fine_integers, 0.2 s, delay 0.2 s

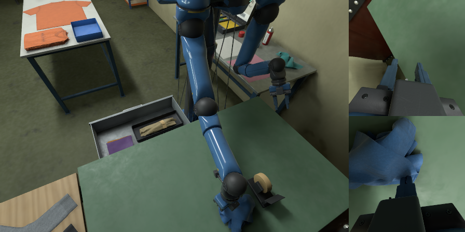R 703 -351 174, 8 0 -100, 13 -99 1, 2. L 437 183 286, 64 0 -77, -58 -65 -49, 41. Base. Camera 780 -628 1007, -56 27 -78, 42 91 2
70327,-35099,17404,31271,1995,1189,232,43659,18293,28598,-24612,11359,-8898,4100,0,0,0

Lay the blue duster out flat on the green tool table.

67314,-35744,19955,31172,2116,2095,502,43624,18287,28629,-24602,11366,-8899,4100,9,3,1
